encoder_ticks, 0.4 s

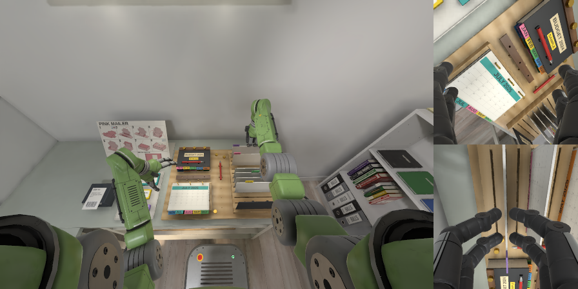R joints 2 38 30 31 138 122 -44, 662 -212 199, 0 0 -100, -100 0 0, 8, tips 19 -12 146, 18 12 146, -18 12 146, -18 -12 147. L joints 21 -30 59 92 147 136 -100, 450 253 220, 30 -21 -93, 75 -54 37, 126, tips 18 74 147, 18 -74 147, -18 -74 147, -18 74 147. Torso joints 819. Base. Camera 110 -1 861, 63 -1 -77, -1 -100 0
2066,2477,2386,2405,3621,3435,1551,8,19,-12,146,18,12,146,-18,12,146,-18,-12,147,2281,1711,2714,3092,3724,3600,910,126,18,74,147,18,-74,147,-18,-74,147,-18,74,147,819,0,0,2048

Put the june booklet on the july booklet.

2063,2500,2336,2394,3641,3389,1579,8,19,-12,146,18,12,146,-18,12,146,-18,-12,147,2281,1712,2714,3092,3725,3600,910,126,18,74,147,18,-74,147,-18,-74,147,-18,74,147,820,0,0,2048
